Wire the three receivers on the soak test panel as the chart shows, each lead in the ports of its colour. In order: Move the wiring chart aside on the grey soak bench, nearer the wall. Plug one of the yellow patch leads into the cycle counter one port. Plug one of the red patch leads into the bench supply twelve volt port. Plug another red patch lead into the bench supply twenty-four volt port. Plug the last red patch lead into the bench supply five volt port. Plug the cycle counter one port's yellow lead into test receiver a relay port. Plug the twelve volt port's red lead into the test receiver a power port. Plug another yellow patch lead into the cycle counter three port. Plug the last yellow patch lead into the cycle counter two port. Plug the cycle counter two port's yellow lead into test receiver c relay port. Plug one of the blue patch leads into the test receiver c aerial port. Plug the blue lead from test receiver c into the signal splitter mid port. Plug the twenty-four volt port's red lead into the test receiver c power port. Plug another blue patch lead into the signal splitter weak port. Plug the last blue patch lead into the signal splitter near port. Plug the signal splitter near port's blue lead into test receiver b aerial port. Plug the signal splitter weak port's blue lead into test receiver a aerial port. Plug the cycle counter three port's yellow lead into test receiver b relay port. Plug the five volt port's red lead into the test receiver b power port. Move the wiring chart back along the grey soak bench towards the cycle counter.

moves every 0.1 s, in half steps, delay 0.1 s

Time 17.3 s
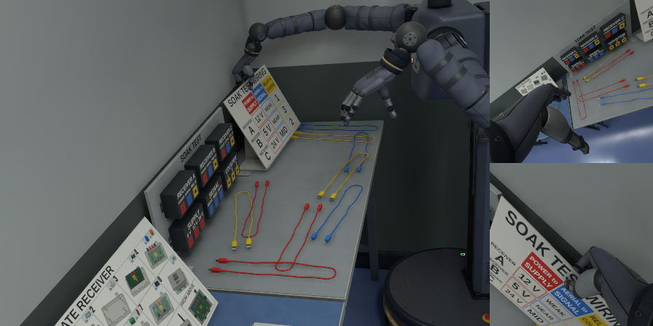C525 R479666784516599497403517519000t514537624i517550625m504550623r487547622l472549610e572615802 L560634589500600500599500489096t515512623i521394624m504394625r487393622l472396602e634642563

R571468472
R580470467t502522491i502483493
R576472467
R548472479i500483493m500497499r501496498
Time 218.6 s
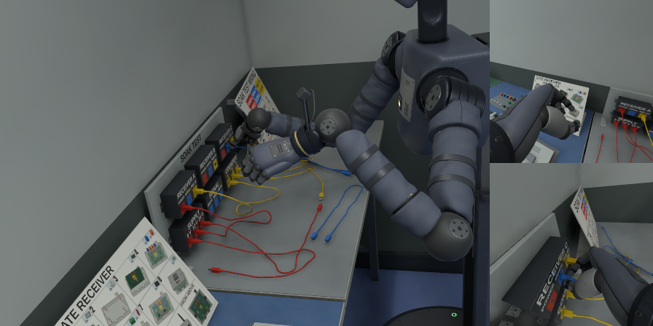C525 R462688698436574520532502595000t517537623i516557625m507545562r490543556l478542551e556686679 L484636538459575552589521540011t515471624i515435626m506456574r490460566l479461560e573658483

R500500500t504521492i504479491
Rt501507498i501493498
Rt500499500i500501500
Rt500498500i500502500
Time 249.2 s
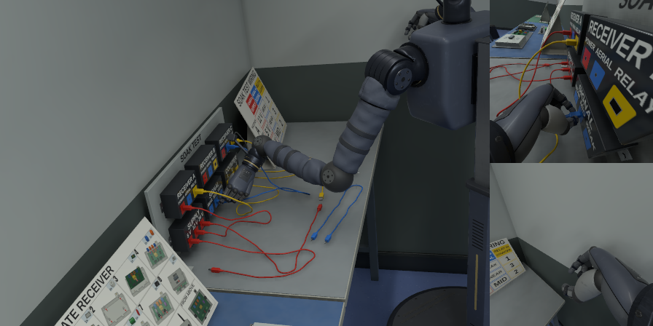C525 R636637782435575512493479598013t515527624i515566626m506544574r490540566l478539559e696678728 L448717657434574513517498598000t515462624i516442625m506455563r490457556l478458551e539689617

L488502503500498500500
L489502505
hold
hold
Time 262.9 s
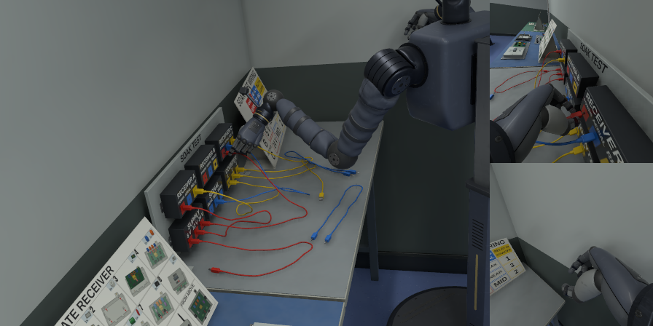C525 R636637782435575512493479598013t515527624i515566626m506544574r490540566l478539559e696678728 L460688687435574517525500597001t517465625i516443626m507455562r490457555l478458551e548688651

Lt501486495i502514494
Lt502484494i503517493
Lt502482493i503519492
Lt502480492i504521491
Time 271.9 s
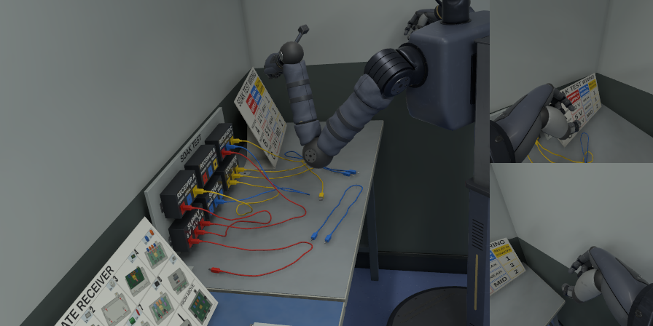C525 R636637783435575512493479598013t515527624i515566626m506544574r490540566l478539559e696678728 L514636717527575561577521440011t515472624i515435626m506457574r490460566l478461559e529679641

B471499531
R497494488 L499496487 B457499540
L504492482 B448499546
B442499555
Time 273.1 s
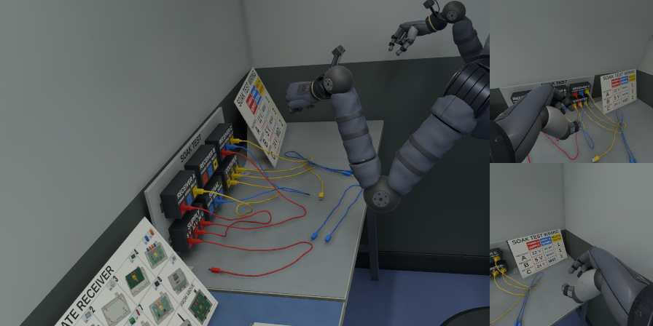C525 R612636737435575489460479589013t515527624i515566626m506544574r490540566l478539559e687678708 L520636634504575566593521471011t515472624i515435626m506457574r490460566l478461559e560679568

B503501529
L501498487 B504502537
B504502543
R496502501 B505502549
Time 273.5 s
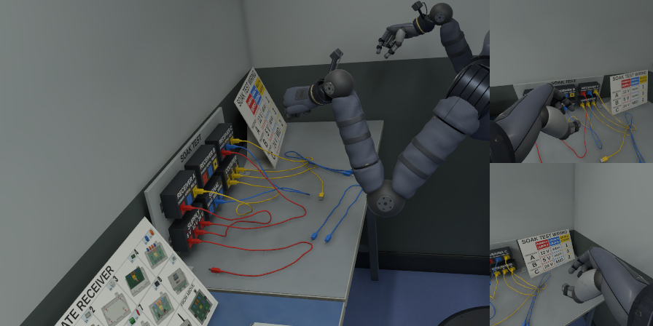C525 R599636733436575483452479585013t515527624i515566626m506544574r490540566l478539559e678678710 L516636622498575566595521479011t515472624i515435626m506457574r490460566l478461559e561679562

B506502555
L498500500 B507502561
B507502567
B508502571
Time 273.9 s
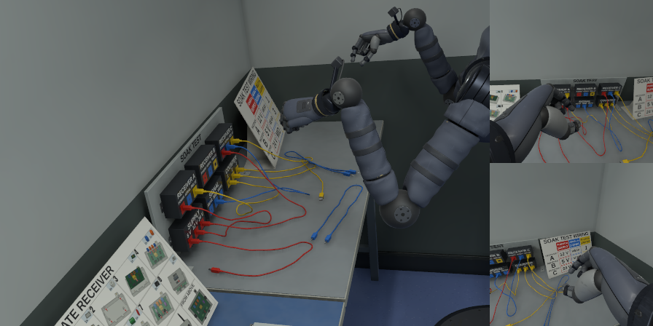C525 R574637722440575472439479576013t515527624i515566626m506544574r490540566l478539559e658678712 L512636598487575565598521495011t515472624i515435626m506457574r490460566l478461559e567679547

B508502575
R500500500 L500500500 B508502578
B508502581
B509502582
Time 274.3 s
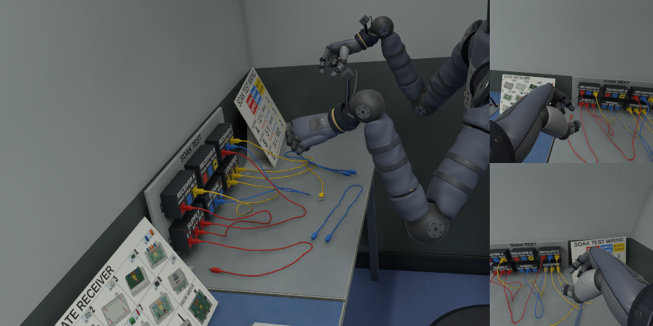C525 R545637700448575459423479560013t515527624i515566626m506544574r490540566l478539559e629678709 L513636565473575560596521518011t515472624i515435626m506457574r490460566l478461559e577679528

B509502582
L501500498 B509502582
B508502581
B508502579
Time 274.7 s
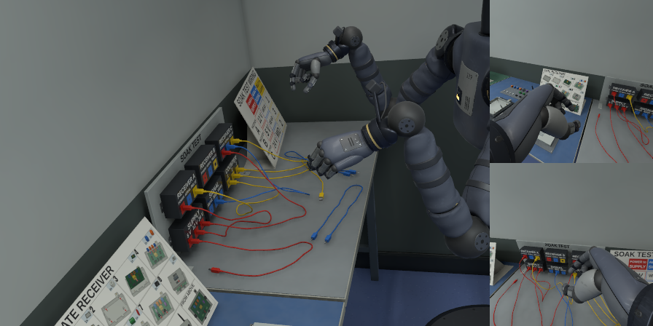C525 R520637669460575448410479539013t515527624i515566626m506544574r490540566l478539559e599678699 L522636530458575552589521541011t515472624i515435626m506457574r490460566l478461559e594679511

B508502577
B507502573
B506502568
B506502563
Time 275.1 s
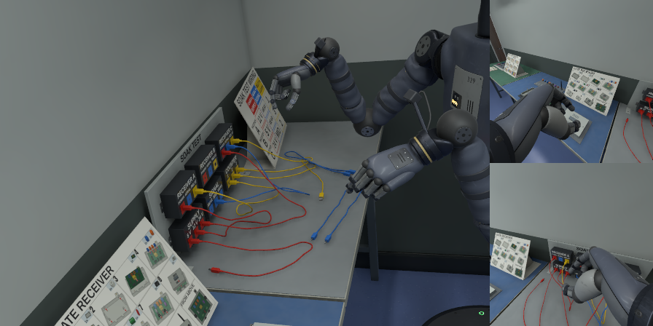C525 R505637636472575440404479518013t515527624i515566626m506544574r490540566l478539559e575678683 L538637502448575541577521560011t515472624i515435626m506457574r490460566l478461559e613679499

B506502558
L500500503 B505502551
B504502544
B503502537
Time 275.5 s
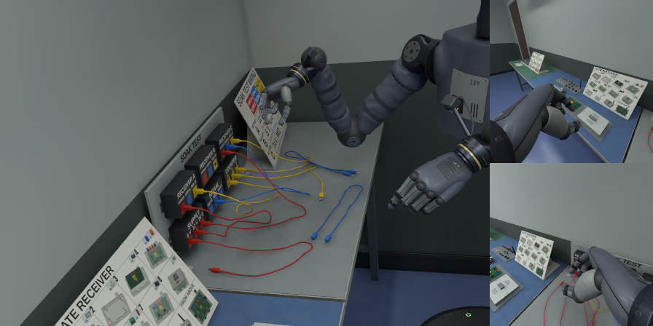C525 R499637610483575436402479502013t515527624i515566626m506544574r490540566l478539559e559678668 L554637484442575532566521572011t515472624i515435626m506457574r490460566l478461559e629679493

B502502529
R501500504 B501502521
L498498501 B500502513
R501500504 L497498502
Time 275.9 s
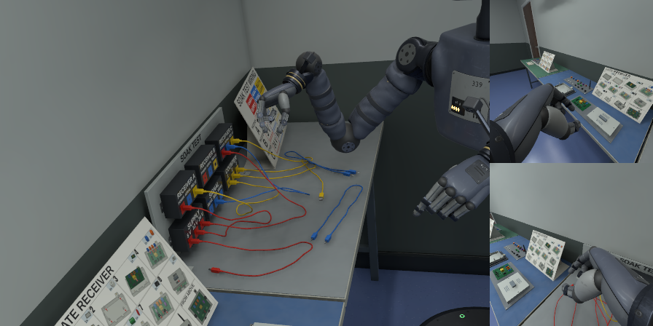C525 R497637599487575435402479494013t515527624i515566626m506544574r490540566l478539559e552678659 L562637477439575527561521577011t515472624i515435626m506457574r490460566l478461559e637679491

hold
hold
hold
hold
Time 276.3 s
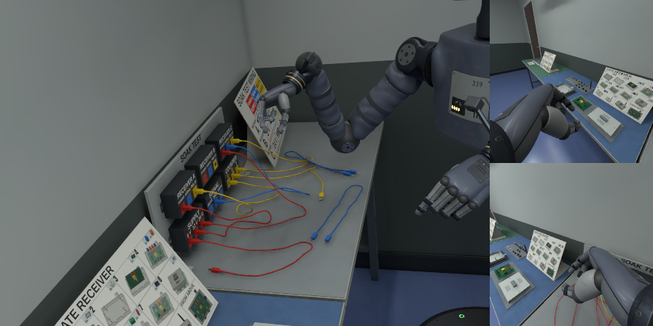C525 R497637599488575435402479494013t515527624i515566626m506544574r490540566l478539559e552678658 L562636477439575527560521577011t515472624i515435626m506457574r490460566l478461559e638679491

hold
hold
B500500500
E488500
E462500
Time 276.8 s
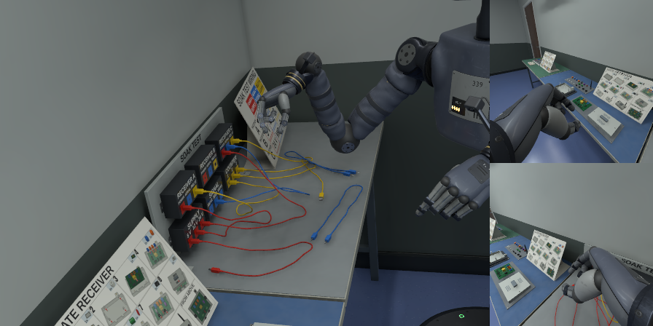C525 R497637599488575435402479494013t515527624i515566626m506544574r490540566l478539559e552678658 L562636476439575527560521577011t515472624i515435626m506457574r490460566l478461559e638679491

E428500
E396500
E372500
E360500
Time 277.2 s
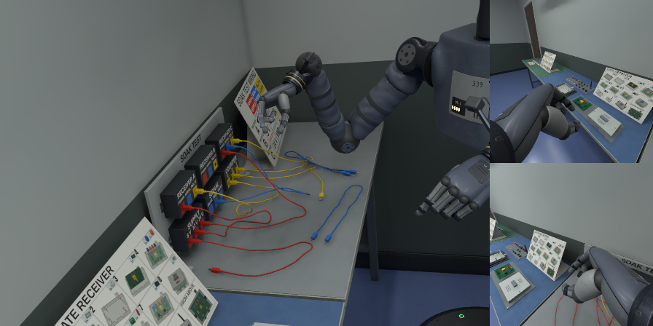C525 R497637598488575435402479494013t515527624i515566626m506544574r490540566l478539559e552678658 L562636476439575527560521577011t515472624i515435626m506457574r490460566l478461559e638679491

E362500
E378500
E407500
E443500
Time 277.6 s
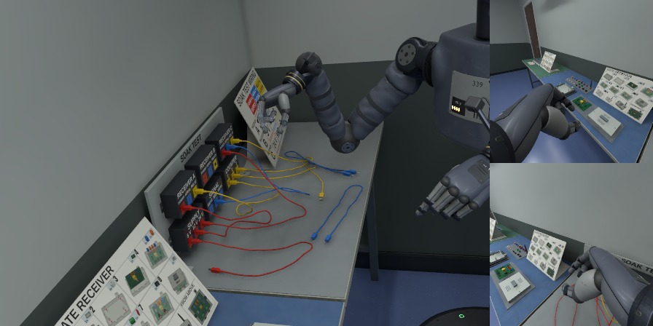C525 R497637598488575435402479494013t515527624i515566626m506544574r490540566l478539559e552678658 L562636476439575527560521577011t515472624i515435626m506457574r490460566l478461559e638679491

hold
hold
hold
hold
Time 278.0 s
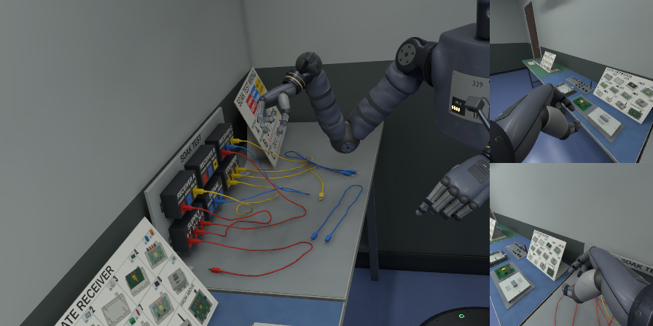C525 R497637598488575435402479494013t515527624i515566626m506544574r490540566l478539559e552678658 L562636476439575527560521577011t515472624i515435626m506457574r490460566l478461559e638679491

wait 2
R509512518500498500500t500501500
R520526539500496500500
R528540561500490498500
R535548575500484496500
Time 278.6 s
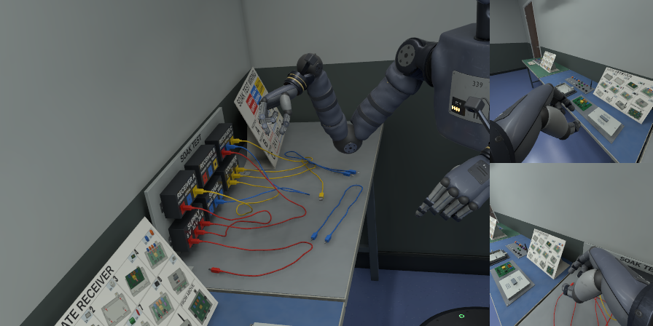C525 R499639602489575435403479492012t515528624i515566626m506544574r490540566l478539559e556680661 L562636476439575527560521577011t515472624i515435626m506457574r490460566l478461559e638679491

R537554581500482494500
R537554581500480494500
R537554579500480494500e569522527
R537554579502480494500e563518522
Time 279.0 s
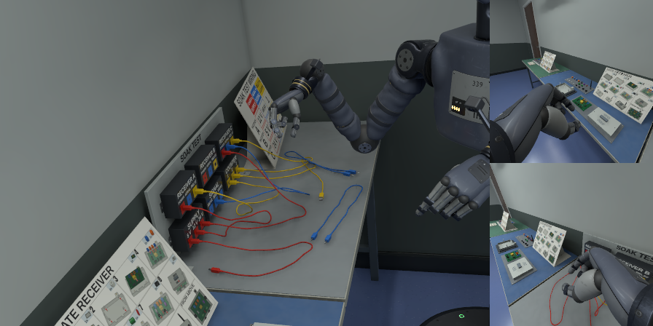C525 R507650619499575434404482480012t515528624i515566626m506544574r490540566l478539559e571687671 L562636476439575527560521577011t515472624i515435626m506457574r490460566l478461559e638679491

R537554579502480496500e559514522
R537554581502480496500e555508522
R537556579502480494500e560498540
R537554579502480494500e560488552
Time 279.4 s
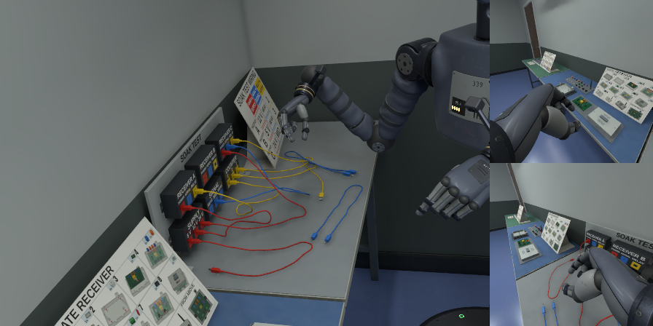C525 R516662636511575435407485467012t515528624i515566626m506544574r490540566l478539559e585690675 L562636476439575527560521577011t515472624i515435626m506457574r490460566l478461559e638679491

R535554579502482494500e560480558
R535554579502482494500e556476554
R537554579502480496500e552470554
R537554579502480496500e548466554
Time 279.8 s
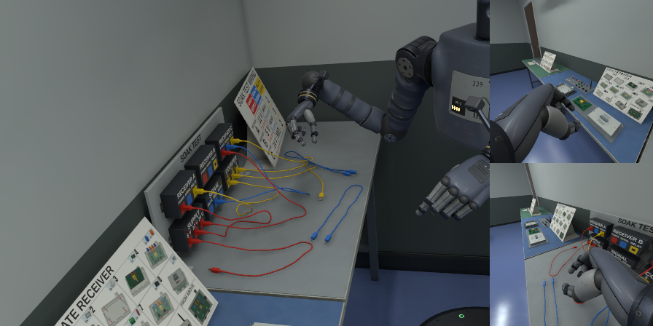C525 R524674653523575438412489454012t515528624i515566626m506544574r490540566l478539559e598686687 L562636476439575527560521577011t515472624i515435626m506457574r490460566l478461559e638679491

R537554579502482496500e544458556
R537554579504482496500e540450556
R537552579504480496500e530448553
R537552579504480494500e520446549
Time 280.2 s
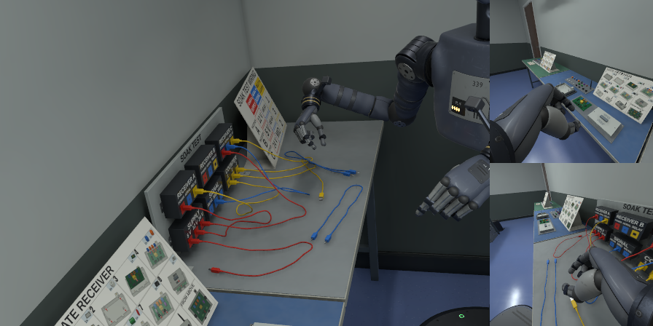C525 R533685670533575443419492442012t515528624i515566626m506544574r490540566l478539559e608678698 L562636476439575527560521577011t515472624i515435626m506457574r490460566l478461559e638679491

R537554577502480494500e512454540
R537554577504480496500e505452538
R537554577504482496500e497456534
R539554579504482496500e489452532
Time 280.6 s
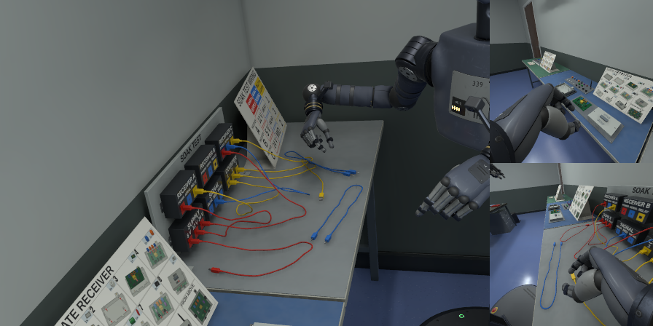C525 R541697687544574450428495431012t515528624i515566626m506544574r490540566l478539559e610667707 L562636476439575527560521577011t515472624i515435626m506457574r490460566l478461559e638679491

R537558575504480498500e479462525
R535560569504480498500e471468521
R530562551504486498500e473478515
R523560533502492498500e478492503
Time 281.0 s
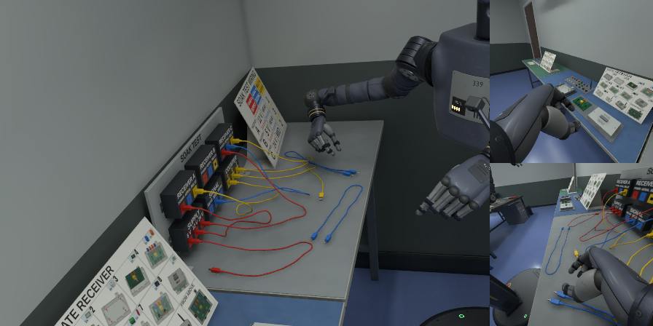C525 R549709703552574458438498422012t515528624i515566626m506544574r490540566l478539559e606659713 L562636476439575527560521577011t515472624i515435626m506457574r490460566l478461559e638679491

R515550513
R506538502
R504522498
hold
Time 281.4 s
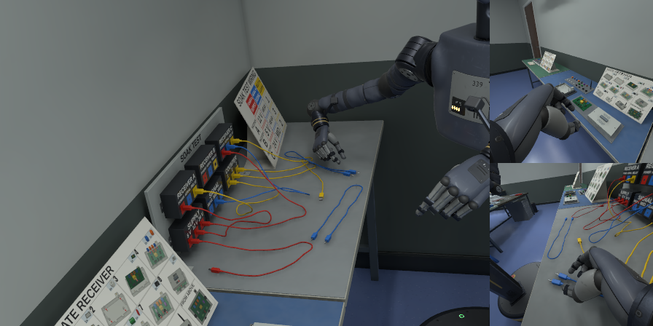C525 R553720708554574460441499419012t515528624i515566626m506544574r490540566l478539559e602659713 L562636476439575527560521577011t515472624i515435626m506457574r490460566l478461559e638679491

hold
hold
R506500494508500496500
R514502487514500489500
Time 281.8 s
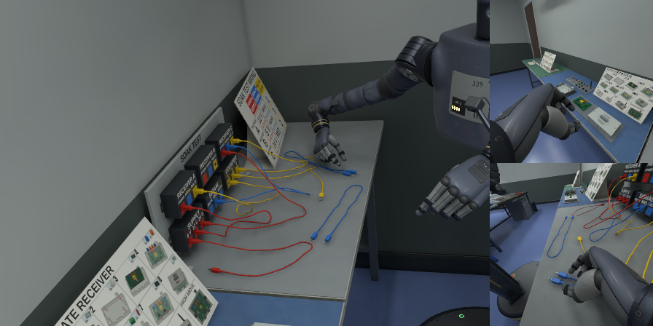C525 R553721707554574460441500419012t515528624i515566626m506544574r490540566l478539559e603660712 L562636476439575527560521577011t515472624i515435626m506457574r490460566l478461559e638679491

R523504481519498485500
R529506477525498483500
R531510475527498481500
R529512477525500483500
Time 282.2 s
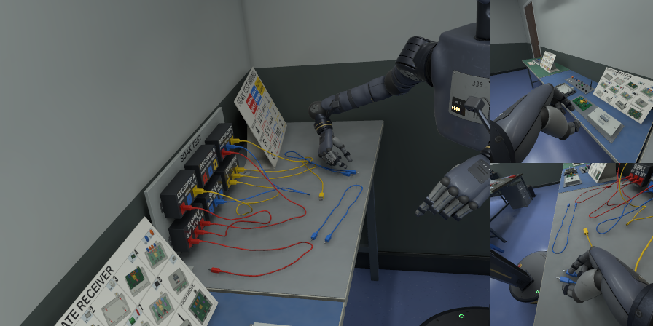C525 R559722704563573473443520420012t515528624i515566626m506544574r490540566l478539559e608658714 L562636476439575527560521577011t515472624i515435626m506457574r490460566l478461559e638679491

R521520483520500487500
R514524491510500492500
R506522496
R502516500502500500500
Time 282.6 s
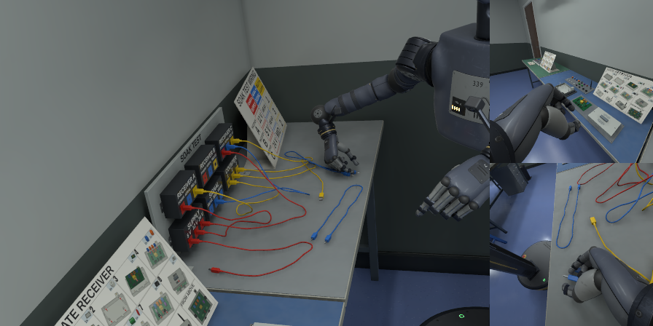C525 R563726701569570482446534423012t515528624i515566626m506544574r490540566l478539559e612656714 L562636476439575527560521577011t515472624i515435626m506457574r490460566l478461559e638679491

R502508506
R509506514
R513506520
R513506520
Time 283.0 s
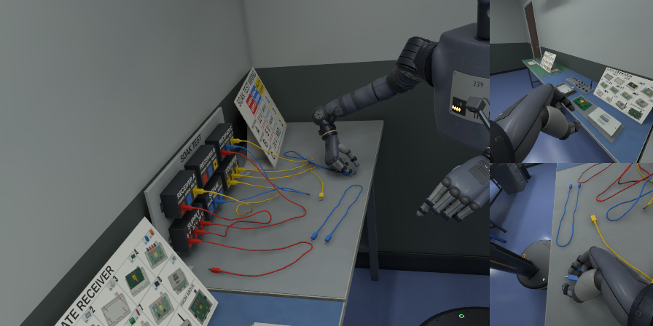C525 R564727701569570482445534423011t515528624i516565625m506544574r490540566l478539559e612657714 L562636476439575527560521577011t515472624i515435626m506457574r490460566l478461559e638679491

R508498512i498502500
R500488506498500500500
R486478505490496506500
R476472509482490513500
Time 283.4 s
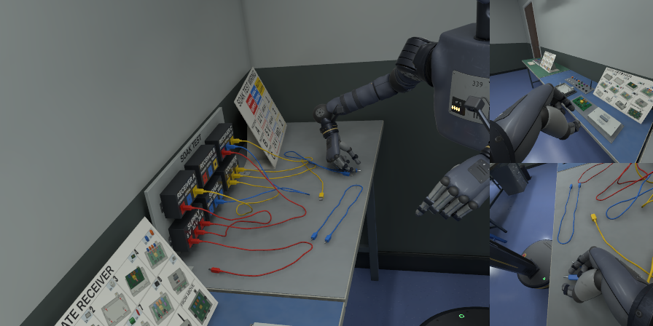C525 R565725704568570481445532423012t515528624i515566626m506544574r490540566l478539559e613656714 L562636477439575527560521577011t515472624i515435626m506457574r490460566l478461559e638679491

R470476513477488515500i500499500
R467486517473488515500
R471494515476490513500
R476496513480492511500
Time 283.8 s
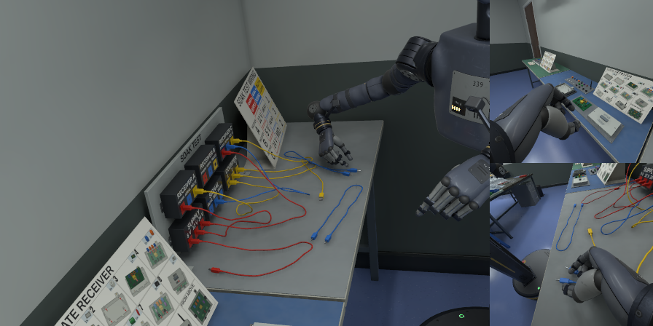C525 R559721706563574475449515415012t515528624i515566626m506544574r490540566l478539559e606657714 L562636476439575527560521577011t515472624i515435626m506457574r490460566l478461559e638679491

R482496511484494509500
R486496507488496506500
R492498504
R498498502498498502500
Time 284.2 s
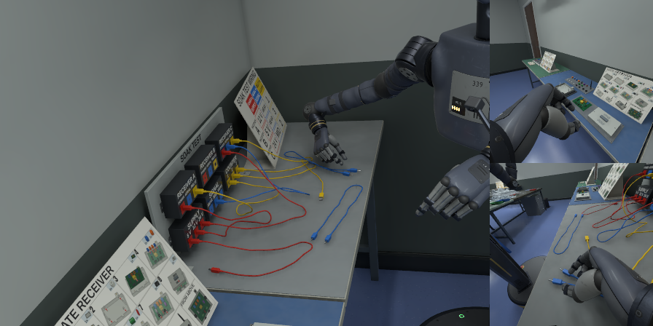C525 R554721708559574468453500412011t515528624i515565626m506544574r490540566l478539559e599659713 L562636476439575527560521577011t515472624i515435626m506457574r490460566l478461559e638679491

R500500500
hold
R502500498i500499500e502492504
R514502493502498500500t500504499i501495499m500500499r500500499e512484512
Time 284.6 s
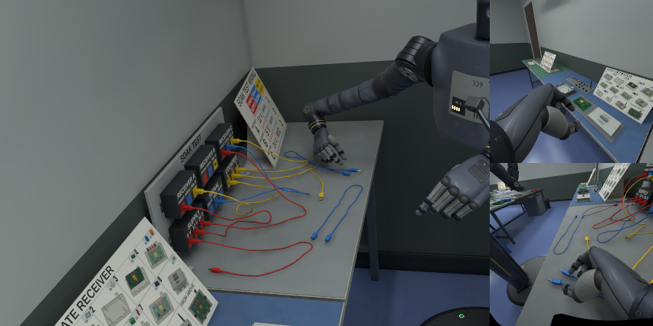C525 R554721708559574468453499412011t515528624i515565626m506544574r490540566l478539559e598659713 L562636476439575527560521577011t515472624i515435626m506457574r490460566l478461559e638679491

R526508487500494500500t500501500i500499500m500500499r500500499e520484511
R533522481500492500500t500504499i500495499e520496505
R531534481500490500500t500499500i500502500m500500501r500500501
R520536489i500502500m500500501
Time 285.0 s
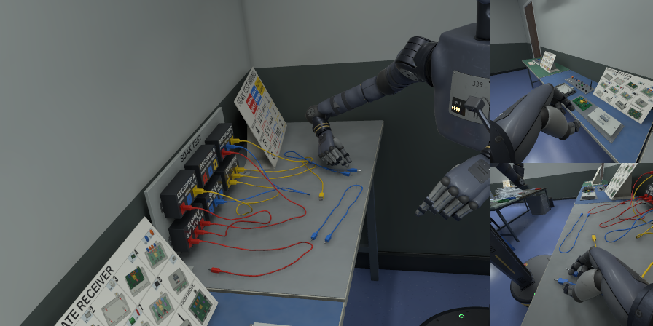C525 R560724705560575472457500410007t515531624i515562625m506544573r490540565l478539559e602656714 L562636476439575527560521577011t515472624i515435626m506457574r490460566l478461559e638679491

R506530496t500499501
R502522500
R502512500
R502508498
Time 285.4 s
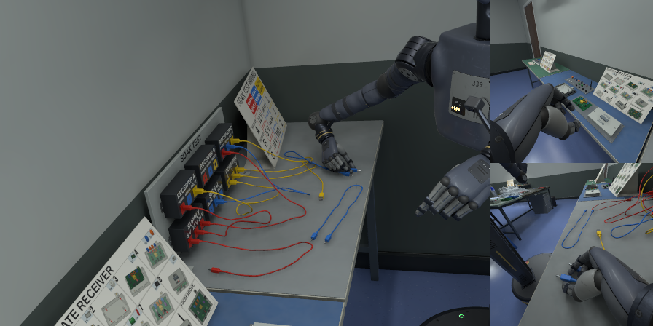C525 R561729705561574472459500409008t517530624i516563625m506544574r490540566l478539559e601659713 L562636476439575527560521577011t515472624i515435626m506457574r490460566l478461559e638679491

Rt498504500i499498501
R502508500t498505500
Ri500497501
Rt498506500i500495500
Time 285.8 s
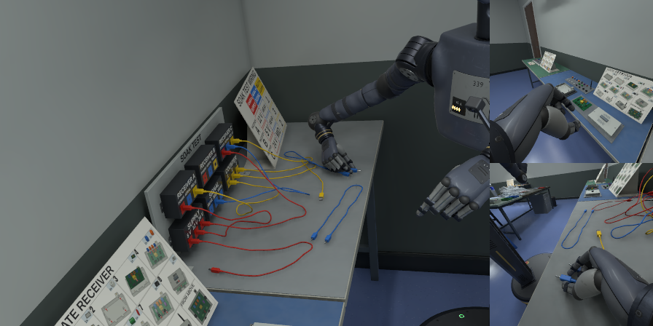C525 R561729704561575472459500409006t517531625i516561626m506544574r490540566l478539559e601659713 L562636476439575527560521577011t515472624i515435626m506457574r490460566l478461559e638679491

Rt498506500i500494500
Rt498506500i500493500
Rt498506498i500493498
Rt499515494i502485494m500500498r500500498l501500498
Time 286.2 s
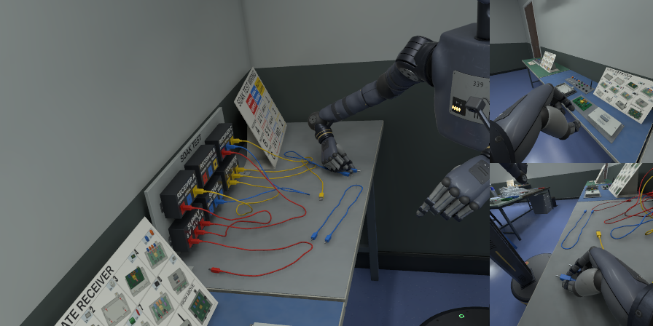C525 R561729704561575472459499409001t517534626i516558627m506544574r490540566l478539559e601659713 L562636476439575527560521577011t515472624i515435626m506457574r490460566l478461559e638679491

Rt500524490i504477489m500500497r500500497
Rt502525489i505474487m500500497r500500497l501500497
Ri505473488m500500497r500500497
Rt501523490m500500497r500500497l500500498
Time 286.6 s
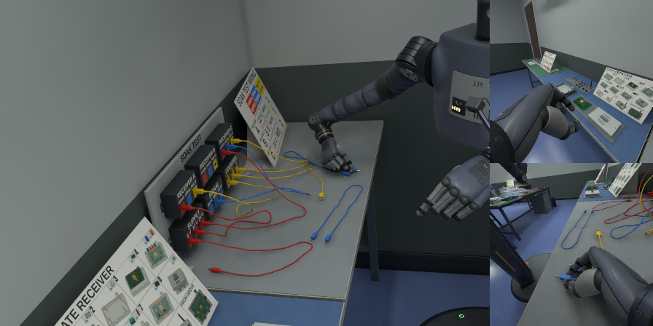C525 R561729704561575472459499409000t517537624i517558626m506544571r490540563l479540557e601659713 L562636476439575527560521577011t515472624i515435626m506457574r490460566l478461559e638679491

Rm500500497r500500497l500500498
R504510504502500498500
Rm500500497r500500497l500501498
hold
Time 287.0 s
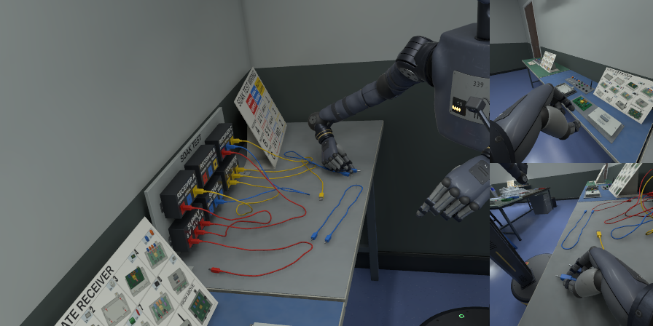C525 R561729704561574472459499409000t516537624i516558626m506544568r490540560l479540554e601659713 L562636476439575527560521577011t515472624i515435626m506457574r490460566l478461559e638679491

R502500504m500500497r500501497l500501498
R500482506
R494460506500506500500m500500497l500501498
R490438506500516500500t501517494i503480492r499501499
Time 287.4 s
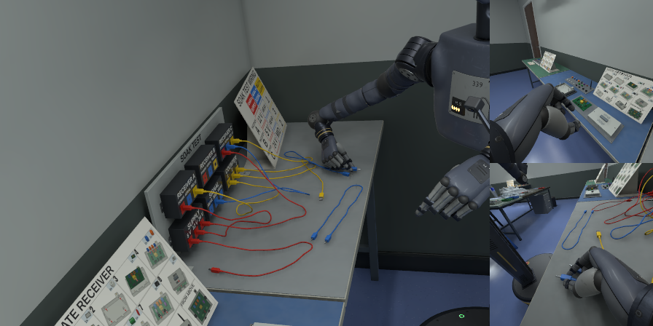C525 R561726705561574472459500409000t516537624i516558626m506544565r490541557l479541552e602658713 L562636477439575527560521577011t515472624i515435626m506457574r490460566l478461559e638679491

R492432506500528500500t500511497i502486495m500501498
R494438506500534500500t501512496i503485494r500501499
R492444504500538500500t501515495i503483493r500502499
R488446502500538500500t502519493i504481492e548482504
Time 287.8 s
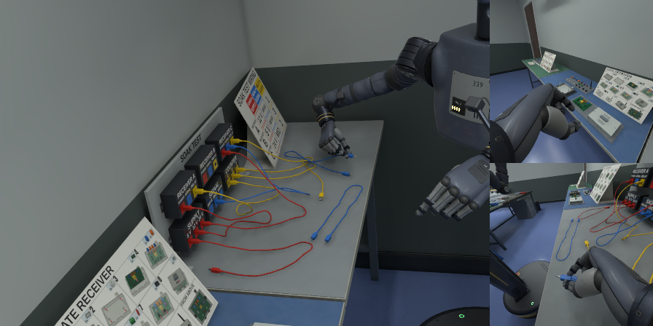C525 R559713706554575461441500419001t516536625i516557626m506545563r490542556l478542551e610654716 L562636476439575527560521577011t515472624i515435626m506457574r490460566l478461559e638679491

R482446499500538500500t502521492i504479491e544490500
R476450495498538500500t502519493i502481492e540510488
R470456489498538500500t502512496i499487495e533528481
R465462485500536498500e527536475
